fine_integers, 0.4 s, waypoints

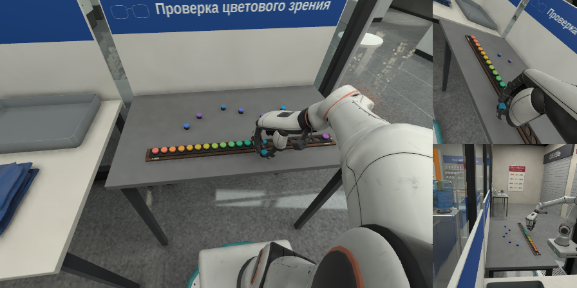R 432 -71 60, 3 3 -100, 84 54 4, 15, tips 22 47 177, 33 83 178, 9 84 179, -14 58 82, -30 59 75. Base. Camera 19 147 564, 67 -8 -73, -11 -99 0
43159,-7109,6028,14918,27439,597,1494,2181,4709,17714,3327,8262,17827,906,8404,17916,-1384,5824,8245,-3041,5872,7454,0,0,0

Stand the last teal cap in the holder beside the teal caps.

46343,-9389,7798,18107,25364,619,14,2180,5912,17411,3327,7763,17627,856,7728,17619,-1424,6053,7923,-3028,5887,7293,-19,3,0
